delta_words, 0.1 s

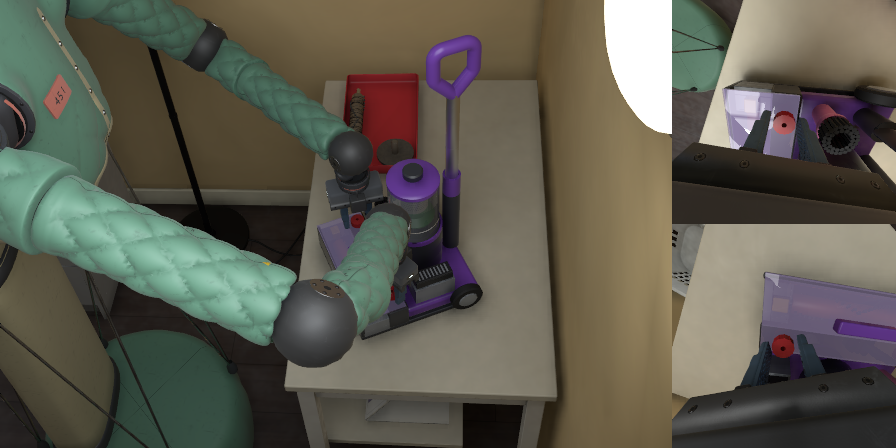R -20 1565 1060, 0 100 0, -66 0 75, 37. L -87 1566 1247, -1 100 0, 98 1 20, 36. Base. Camera 1652, -7 78 62, 100 8 0

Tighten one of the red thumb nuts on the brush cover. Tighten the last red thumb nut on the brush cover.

R down 1 near 1 tipaway 0 L right 0 tipaway 0 B500500500
